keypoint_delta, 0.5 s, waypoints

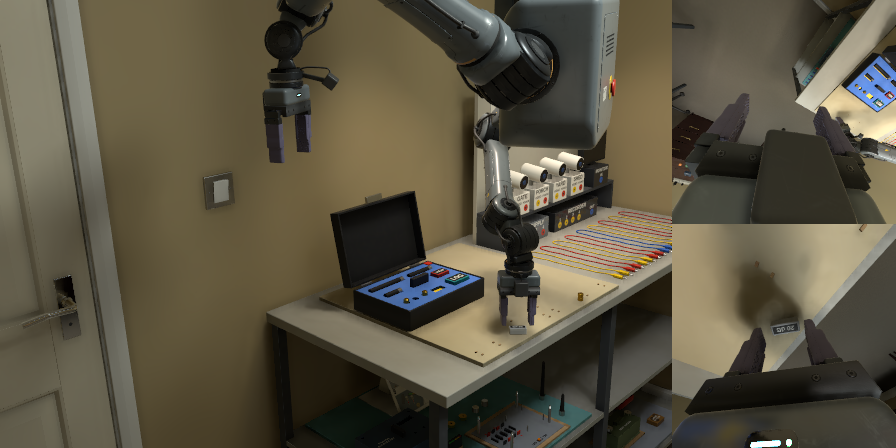R 416 752 1587, 0 100 0, 100 0 -7, 56. L -99 258 1334, 0 100 0, 44 0 90, 94. Base. Camera 803, -1 29 96, 100 4 0

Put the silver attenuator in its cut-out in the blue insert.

R500518500527500498475500501 L500500500 B500500500
